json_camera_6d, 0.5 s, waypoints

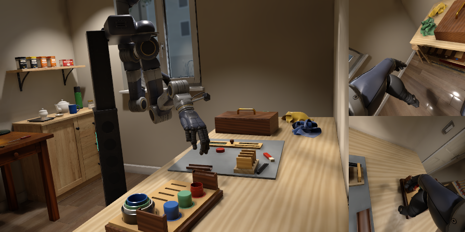R 88 114 1025, 8 98 16, 36 12 -93, 55, tips 15 12 124, 23 81 125, 6 82 126, -10 40 66, -22 39 59. L -62 -171 1908, 8 98 18, -84 17 -52, 96, tips 15 12 123, 21 -106 124, 4 -106 125, -13 -107 122, -28 -104 102. Base. Camera 432, -9 -98 -18
{"right": {"position": [0.088, 0.114, 1.025], "rotation": [0.930, -0.134, 0.341, 0.357, 0.119, -0.927], "gripper": 0.055, "thumb": [0.015, 0.012, 0.124], "index": [0.023, 0.081, 0.125], "middle": [0.006, 0.082, 0.126], "ring": [-0.010, 0.040, 0.066], "little": [-0.022, 0.039, 0.059]}, "left": {"position": [-0.062, -0.171, 1.908], "rotation": [0.537, 0.106, -0.837, -0.839, 0.166, -0.518], "gripper": 0.096, "thumb": [0.015, 0.012, 0.123], "index": [0.021, -0.106, 0.124], "middle": [0.004, -0.106, 0.125], "ring": [-0.013, -0.107, 0.122], "little": [-0.028, -0.104, 0.102]}, "base": [0.000, 0.000, 0.000]}

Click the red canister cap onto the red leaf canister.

{"right": {"position": [0.154, 0.096, 1.202], "rotation": [0.929, -0.140, 0.342, 0.360, 0.136, -0.923], "gripper": 0.055, "thumb": [0.015, 0.012, 0.124], "index": [0.023, 0.082, 0.125], "middle": [0.006, 0.081, 0.126], "ring": [-0.010, 0.040, 0.066], "little": [-0.021, 0.039, 0.060]}, "left": {"position": [-0.062, -0.171, 1.908], "rotation": [0.537, 0.106, -0.837, -0.839, 0.166, -0.518], "gripper": 0.096, "thumb": [0.015, 0.012, 0.123], "index": [0.021, -0.106, 0.124], "middle": [0.004, -0.106, 0.125], "ring": [-0.013, -0.107, 0.122], "little": [-0.028, -0.104, 0.102]}, "base": [0.000, 0.000, 0.000]}
